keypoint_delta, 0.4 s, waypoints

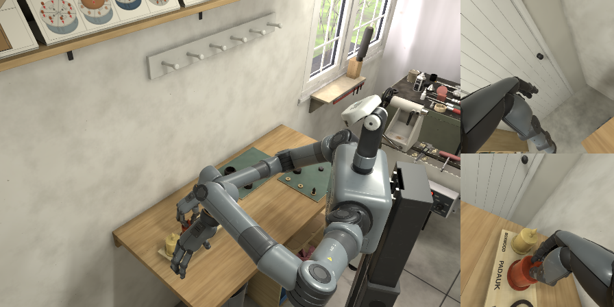R -147 1187 1116, 0 100 0, -91 0 -40, 7, tips 17 34 123, 25 59 125, 6 57 125, -14 43 56. L -96 939 747, 0 100 1, 74 -1 67, 96, tips 17 13 122, 29 -106 123, 6 -107 125, -18 -107 121. Camera 2169, 1 60 80, 100 -2 0

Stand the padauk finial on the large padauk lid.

R500503500504499502495499498t500497500i500504500m500503500r500500500 L500500500
